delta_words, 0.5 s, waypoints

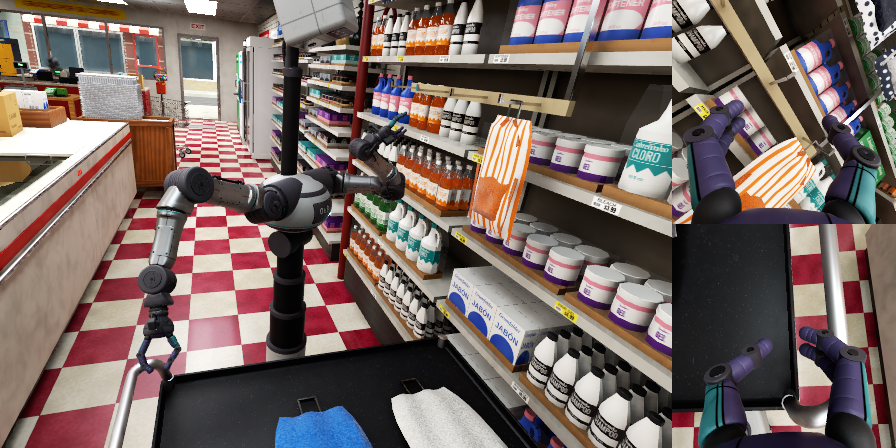R -304 575 599, 20 79 -58, -95 0 -32, 20, tips 0 -15 94, 8 17 95, -8 17 96. L 229 135 1261, 77 -50 40, -15 -75 -64, 60, tips 0 36 96, 8 -35 97, -8 -35 97. Camera 1560, 3 37 93, 100 -8 0

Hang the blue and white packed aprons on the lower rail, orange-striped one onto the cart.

R right 184 down 5 away 44 tipnear 2 ccw 4 tipright 1 open 8t500495502i500503501m500503501 L right 0 tipaway 0 open 1t500501501i500501500m500501500
